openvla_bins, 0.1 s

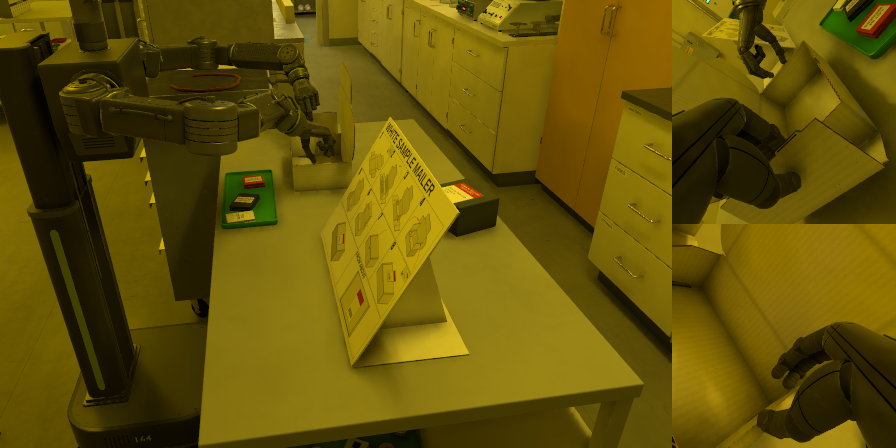R -41 -175 1405, 19 80 57, 81 -46 37, 27, tips 13 20 105, 20 60 105, 5 59 105, -8 34 56, -18 33 50. L -83 -311 1633, 24 92 32, -22 -27 94, 0, tips 11 -32 103, 20 -44 105, 6 -46 107, -9 -36 47, -18 -35 43. Base. Camera 621, -2 -87 -49

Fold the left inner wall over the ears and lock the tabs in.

128 128 128 128 128 128 107 128 128 128 128 128 128 128 128 128 128 128 128 128 128 128 127 128 130 128 128 128 7 128 128 128 128 128 128 128 127 128 128 128 128 128 128 128 128 128 128
